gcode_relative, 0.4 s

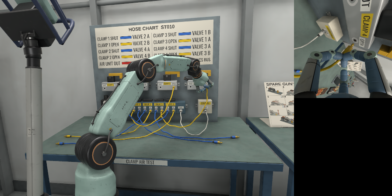R 614 -473 257, 66 -41 -63, 27 -65 71, 2, tips 0 -10 134, 8 3 129, -5 6 135. Base. Camera -699 -310 463, 97 16 -19, 15 -99 -4

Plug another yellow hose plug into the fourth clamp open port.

G91 G1 X4.3 Y1.0 Z-1.1 A0.0 B0.7 C-0.5 S0.0
M100 (thumb) 0.0 0.9 0.2
M100 (index) -0.5 0.2 0.4
M100 (middle) 0.0 -0.1 0.2
